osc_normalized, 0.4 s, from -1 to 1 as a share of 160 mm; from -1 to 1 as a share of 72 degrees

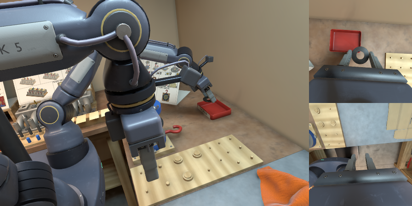R 324 -313 283, 0 0 -100, 0 -100 0, 30. L 695 123 128, 46 -2 -89, -3 -100 0, 54. Base. Camera 300 -563 525, 18 87 -45, 95 -28 -16

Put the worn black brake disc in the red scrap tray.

[0.000, 0.002, 0.001, 0.000, 0.000, 0.000, 0.46, 0.306, 0.361, -0.311, -0.001, -0.001, 0.020, 0.20, 0.000, 0.000, 0.000]
